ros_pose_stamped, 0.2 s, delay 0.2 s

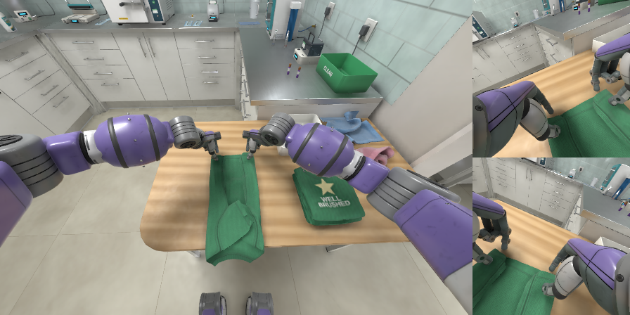R 565 -50 831, -10 24 -97, 99 4 -10, 15, tips 15 26 124, 15 68 125, 7 43 74, -10 40 66. L 558 78 831, -8 -25 -97, -99 -4 10, 15, tips 15 -26 125, 15 -68 126, 7 -44 74, -10 -40 66. Base. Head 0 52. Camera 160 0 1311, 62 0 -78, 0 -100 0
right_pose: {position: {x: 0.5651, y: -0.0497, z: 0.8308}, orientation: {x: -0.692, y: -0.710, z: -0.049, w: 0.121}}
right_gripper: {position: 0.0151}
right_thumb: {thumb_x: 0.0148, thumb_y: 0.0257, thumb_z: 0.1240}
right_index: {index_x: 0.0154, index_y: 0.0683, index_z: 0.1250}
right_middle: {middle_x: 0.0066, middle_y: 0.0434, middle_z: 0.0738}
right_ring: {ring_x: -0.0100, ring_y: 0.0401, ring_z: 0.0665}
left_pose: {position: {x: 0.5581, y: 0.0780, z: 0.8311}, orientation: {x: 0.718, y: -0.683, z: 0.055, w: 0.119}}
left_gripper: {position: 0.0147}
left_thumb: {thumb_x: 0.0146, thumb_y: -0.0261, thumb_z: 0.1246}
left_index: {index_x: 0.0153, index_y: -0.0682, index_z: 0.1256}
left_middle: {middle_x: 0.0066, middle_y: -0.0435, middle_z: 0.0744}
left_ring: {ring_x: -0.0099, ring_y: -0.0403, ring_z: 0.0660}
base: {forward: 0.0000, left: 0.0000, turn_left: 0.000}
head: {pan: -0.002, tilt: 0.902}

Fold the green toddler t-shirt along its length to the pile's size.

right_pose: {position: {x: 0.5661, y: -0.0501, z: 0.8204}, orientation: {x: -0.692, y: -0.709, z: -0.041, w: 0.128}}
right_thumb: {thumb_x: 0.0149, thumb_y: 0.0256, thumb_z: 0.1240}
right_index: {index_x: 0.0144, index_y: 0.0683, index_z: 0.1250}
right_middle: {middle_x: 0.0066, middle_y: 0.0433, middle_z: 0.0739}
right_ring: {ring_x: -0.0099, ring_y: 0.0401, ring_z: 0.0666}
left_pose: {position: {x: 0.5580, y: 0.0778, z: 0.8202}, orientation: {x: 0.719, y: -0.682, z: 0.046, w: 0.126}}
left_gripper: {position: 0.0145}
left_thumb: {thumb_x: 0.0147, thumb_y: -0.0260, thumb_z: 0.1246}
left_index: {index_x: 0.0152, index_y: -0.0676, index_z: 0.1256}
left_middle: {middle_x: 0.0065, middle_y: -0.0434, middle_z: 0.0747}
left_ring: {ring_x: -0.0099, ring_y: -0.0396, ring_z: 0.0660}
